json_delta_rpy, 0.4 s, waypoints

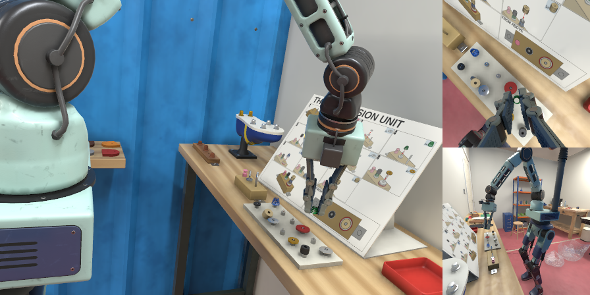R 529 108 92, 18 29 -94, 85 -53 1, 13. Base. Camera 84 -463 372, 36 90 -27, 93 -33 12

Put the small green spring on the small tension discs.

{"arm": {"position": {"x": -3.9, "y": 89.8, "z": 33.9}, "rotation": {"roll": -0.2, "pitch": 0.3, "yaw": 11.8}, "grip": 0.00}, "base": {"forward": -0.1, "left": 0.1, "turn_left": 0.0}}
